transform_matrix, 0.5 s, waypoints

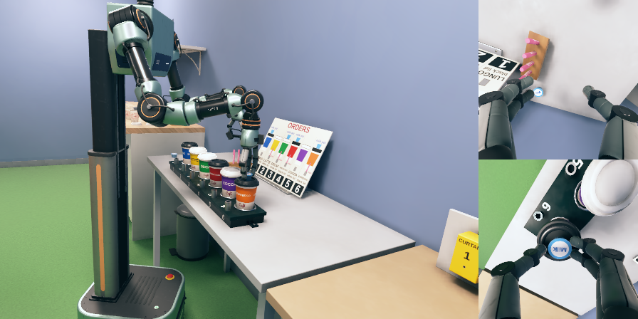R 519 -363 163, 0 0 -100, 30 96 0, 36, tips 0 -27 146, 12 26 147, -12 26 147. L 443 310 162, 0 1 -100, -74 67 1, 76, tips 0 48 145, 12 -46 147, -12 -46 146. Base. Camera 526 -1372 459, -3 97 -24, 100 5 7
right matrix: -0.955 0.296 0.000 0.519 0.296 0.955 0.000 -0.363 0.000 0.000 -1.000 0.163; gripper: 0.036; thumb: 0.000 -0.027 0.146; index: 0.012 0.026 0.147; middle: -0.012 0.026 0.147
left matrix: -0.668 -0.744 -0.002 0.443 -0.744 0.668 0.006 0.310 -0.004 0.005 -1.000 0.162; gripper: 0.076; thumb: 0.000 0.048 0.145; index: 0.012 -0.046 0.147; middle: -0.012 -0.046 0.146
base: 0.000 0.000 0.000

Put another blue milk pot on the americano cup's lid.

right matrix: -0.958 0.288 0.002 0.519 0.288 0.958 0.002 -0.363 -0.001 0.002 -1.000 0.168; gripper: 0.046; thumb: 0.000 -0.032 0.146; index: 0.012 0.031 0.147; middle: -0.012 0.031 0.147
left matrix: -0.669 -0.743 0.003 0.443 -0.743 0.669 -0.004 0.311 0.001 -0.004 -1.000 0.162; gripper: 0.077; index: 0.012 -0.045 0.147; middle: -0.012 -0.047 0.146
base: 0.000 0.000 -0.001
